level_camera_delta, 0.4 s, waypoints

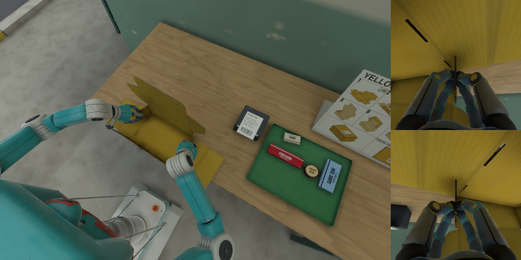R -51 772 245, 9 82 56, -59 -41 70, 1, tips 0 -8 122, 8 0 122, 0 7 122, -8 0 122. L -294 783 402, 45 84 32, -89 39 23, 2, tips 0 7 123, 8 0 123, 0 -9 122, -7 0 123. Base. Camera 1632, -3 92 38, 100 4 0

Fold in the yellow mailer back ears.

R500500500500500500503t500497500i502500500m500502500r497500500 L500500500500500500503t500503500i502500500m500498500r498500500 B500500500
